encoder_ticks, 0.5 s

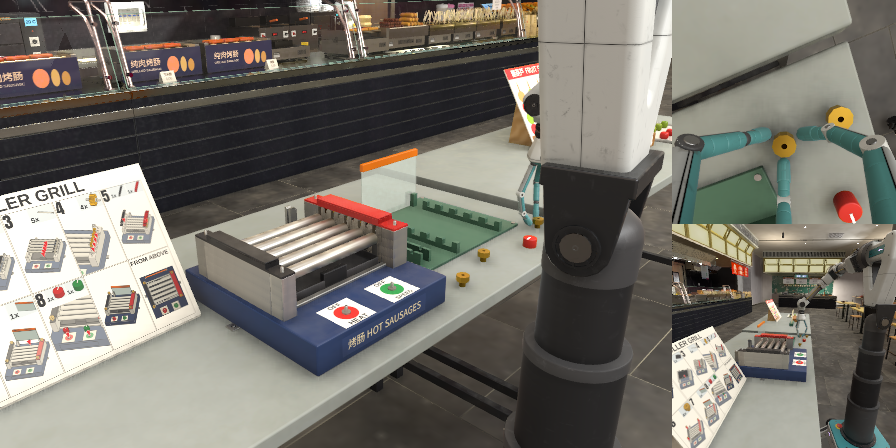R joints 59 90 -105 88 92 -43 -123, 283 -704 801, 0 1 -100, -49 87 0, 33, tips 0 -23 200, 20 11 199, -20 11 200. Torso joints 488. Base. Camera -140 641 1326, 57 -73 -37, -80 -61 -2
2714,3074,852,3049,3097,1559,652,33,0,-23,200,20,11,199,-20,11,200,488,0,0,2048

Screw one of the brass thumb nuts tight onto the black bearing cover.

2714,3074,852,3049,3097,1559,653,8,0,-15,199,14,8,199,-14,8,199,488,0,0,2048
